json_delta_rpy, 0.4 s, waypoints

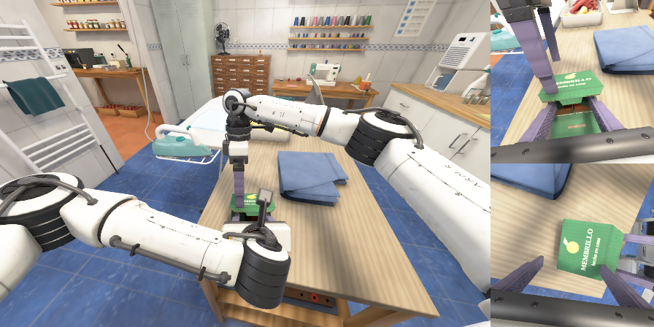R 508 -101 937, -20 5 -98, -95 24 20, 128. L 416 -113 908, 72 -18 -67, -25 -97 0, 71. Base. Camera 154 -22 1313, 77 -21 -61, -26 -97 0

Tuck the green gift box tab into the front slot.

{"right": {"position": {"x": -0.1, "y": -0.1, "z": 0.0}}, "left": {"position": {"x": -22.0, "y": 5.7, "z": 2.5}, "rotation": {"roll": 0.3, "pitch": 1.1, "yaw": -0.1}}}
